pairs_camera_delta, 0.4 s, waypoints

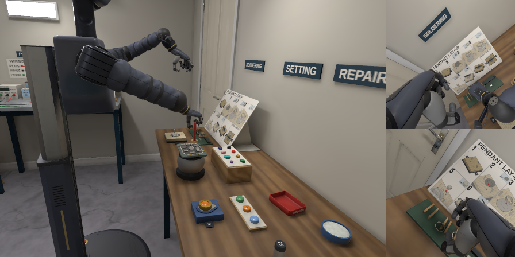R 16 -9 1369, 15 90 40, 86 -32 39, 19, tips 17 23 106, 17 70 108, 6 43 74, -11 40 66, -21 39 59. L -59 -315 1272, -3 95 31, -99 2 -16, 19, tips 17 -23 106, 17 -70 107, 6 -43 74, -10 -40 66, -21 -39 60. Base. Camera 464, 3 -95 -31

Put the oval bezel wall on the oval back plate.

R: position x=+2 y=+16 z=+12 rotation rx=-4.2 ry=+6.4 rz=+0.7 grip=+1 thumb thumb_x=+0 thumb_y=+0 thumb_z=+0 index index_x=+0 index_y=+1 index_z=+0 middle middle_x=+0 middle_y=+0 middle_z=+1 ring ring_x=+1 ring_y=+0 ring_z=+0 little little_x=+0 little_y=+0 little_z=+0 | L: position x=+0 y=+0 z=+0 grip=-1 thumb thumb_x=+0 thumb_y=+0 thumb_z=+1 index index_x=-1 index_y=+0 index_z=+0 middle middle_x=+0 middle_y=+0 middle_z=-1 ring ring_x=+0 ring_y=+0 ring_z=+0 little little_x=+0 little_y=+0 little_z=-1 | base forward=+0 left=+0 turn_left=+0.0
